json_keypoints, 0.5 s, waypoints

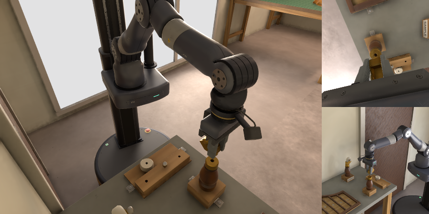R 679 32 211, -1 0 -100, 27 -96 0, 27. Base. Camera 951 -252 644, -71 33 -62, 43 90 -1
{"arm": {"points": [680.0, 32.3, 330.6, 673.0, 55.2, 210.6, 685.6, 9.6, 210.5]}, "base": [0.0, 0.0, 0.000]}

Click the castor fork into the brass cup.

{"arm": {"points": [682.4, 33.3, 301.5, 677.6, 43.6, 181.6, 682.9, 24.4, 181.4]}}
